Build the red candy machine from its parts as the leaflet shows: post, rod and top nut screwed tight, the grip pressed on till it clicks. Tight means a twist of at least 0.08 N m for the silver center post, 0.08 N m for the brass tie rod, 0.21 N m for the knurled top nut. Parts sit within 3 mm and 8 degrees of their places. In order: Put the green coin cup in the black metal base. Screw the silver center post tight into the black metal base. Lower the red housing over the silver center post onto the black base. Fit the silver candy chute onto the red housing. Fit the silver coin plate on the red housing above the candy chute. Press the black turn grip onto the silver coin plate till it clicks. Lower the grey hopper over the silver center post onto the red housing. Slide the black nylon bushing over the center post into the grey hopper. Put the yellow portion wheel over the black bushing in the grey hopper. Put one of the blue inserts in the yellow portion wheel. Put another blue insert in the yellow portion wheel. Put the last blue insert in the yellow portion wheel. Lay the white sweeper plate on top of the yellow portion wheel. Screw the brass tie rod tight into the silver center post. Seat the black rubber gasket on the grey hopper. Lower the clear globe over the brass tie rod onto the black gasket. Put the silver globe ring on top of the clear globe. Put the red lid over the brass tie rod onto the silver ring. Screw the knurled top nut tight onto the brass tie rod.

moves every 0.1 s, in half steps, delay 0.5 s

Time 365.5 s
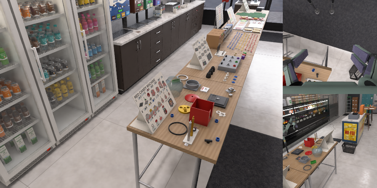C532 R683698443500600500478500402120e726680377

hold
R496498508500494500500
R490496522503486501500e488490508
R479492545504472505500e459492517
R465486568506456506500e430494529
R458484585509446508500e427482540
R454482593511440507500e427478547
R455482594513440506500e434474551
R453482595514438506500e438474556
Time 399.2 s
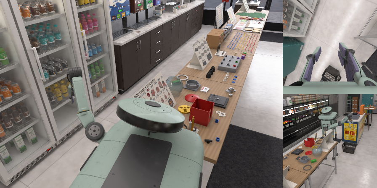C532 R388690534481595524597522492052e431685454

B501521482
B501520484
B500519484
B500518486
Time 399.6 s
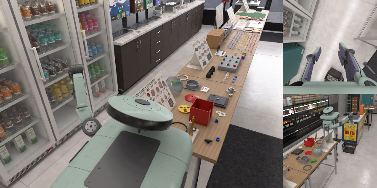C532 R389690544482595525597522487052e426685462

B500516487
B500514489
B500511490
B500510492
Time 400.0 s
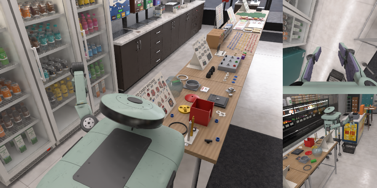C532 R390690553484595526596522481052e423685468

B500508493
B500507495
B500505496
hold
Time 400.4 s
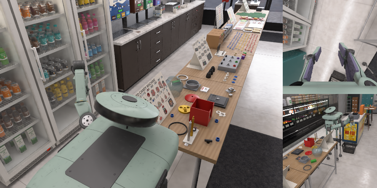C532 R390690558485595527595522478052e421685473

hold
B500501499
B500503498
B500505496
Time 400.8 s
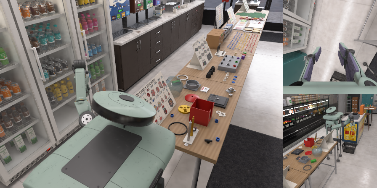C532 R391690561485595527595522476052e420685475

B500506495
B500508493
B500510492
B500512491
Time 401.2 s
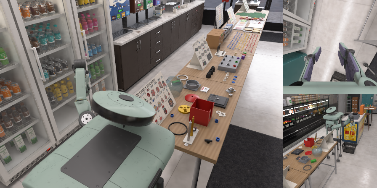C532 R391689561485595527595522476052e420685475

B500514489
B500515487
B501517486
B501518485
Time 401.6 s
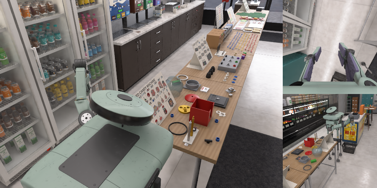C532 R392689565486595527594522474052e419685478

B500520484
B500521482
B500523481
B501525479
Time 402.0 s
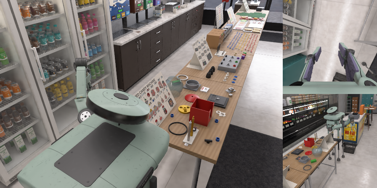C532 R393689570487595528593522471052e417685482

B501527478
B501528477
B500530476
B500531475
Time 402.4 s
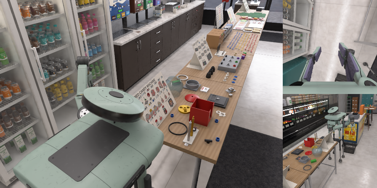C532 R395689578488595528592522466052e415685489

B501533473
B501534472
B501535471
B501536470
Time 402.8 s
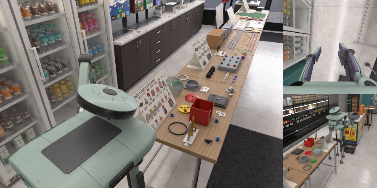C532 R399689589490595529589522460052e412685499

B501538469
B501538469
B501540468
B501540467
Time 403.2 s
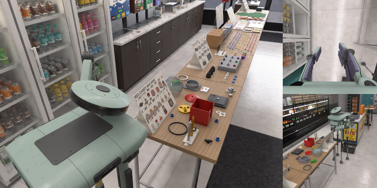C532 R404690601492595530586522453052e410685510

B501542465
B502542465
B502544464
B501544464
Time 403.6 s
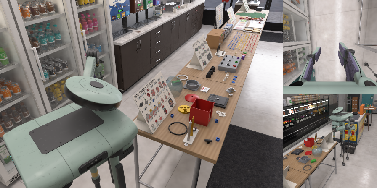C532 R410690612495595530582522446052e408685523

B501545464
B502546463
B502546463
B502547461
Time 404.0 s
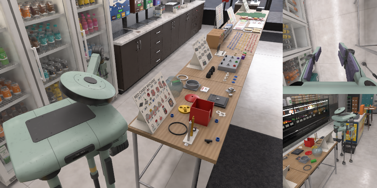C532 R419689626498595531576522438052e408685538

B501547461
B501547461
B502549460
B502548460
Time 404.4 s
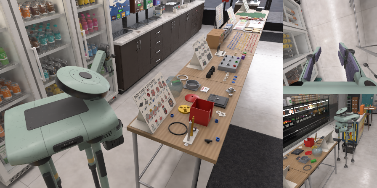C532 R429690640501595531569522431052e410685554

B502549460
B502548461
B502549461
B501548460
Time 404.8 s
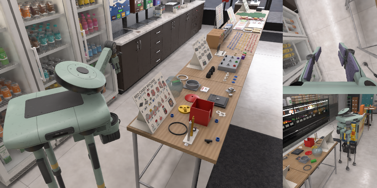C532 R443689653505595530560522423052e413685570

B501549460
B502549460
B502548461
B502547461
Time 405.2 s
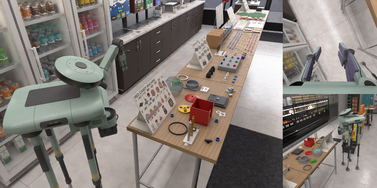C532 R457690665508595530551522417052e418685586

B502547461
B502547461
B501546462
B501546462
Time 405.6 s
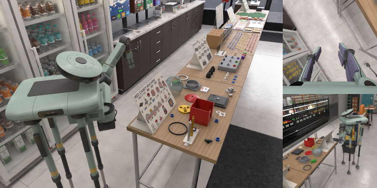C532 R473690676512595528541522411052e425685601

B501545463
B502545463
B502545464
B502544464
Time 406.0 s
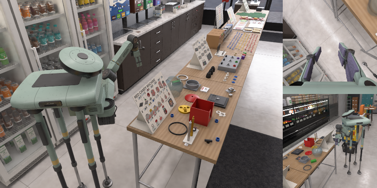C532 R490690683515595527530522407052e434685614

B501543465
B501542465
B501540467
B501539468
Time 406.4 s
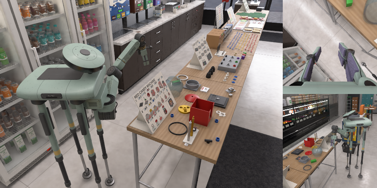C532 R507689689518595525520522404052e443685627

B501539469
B501537470
B501535471
B501534471
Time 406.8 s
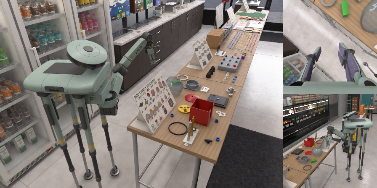C532 R525690693520595523509522403052e453685637

B501534472
B501532474
B501530476
B501529476
